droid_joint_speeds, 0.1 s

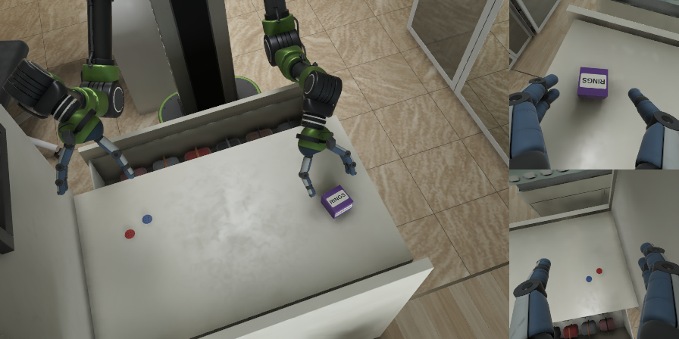R joints 24 41 111 56 -112 98, 665 -358 1064, 66 -8 -75, -11 -99 0, 126, tips 0 -75 146, 12 74 147, -12 74 147. L joints -2 24 99 31 -74 92, 745 171 866, 68 15 -72, 21 -98 0, 102, tips 0 60 145, 12 -59 147, -12 -59 147. Torso joints 462. Camera 1275 -145 1937, -50 11 -86, 32 95 -6

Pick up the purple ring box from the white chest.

[0.00, 0.00, 0.00, 0.00, 0.00, 0.00, 0.00, 0.000, 0.000, 0.000, 0.000, 0.000, 0.000, 0.000, 0.000, 0.000, 0.00, 0.00, 0.00, 0.00, 0.00, 0.00, 0.19, 0.000, 0.000, 0.000, 0.000, 0.000, 0.000, 0.000, 0.000, 0.000, 0.000]
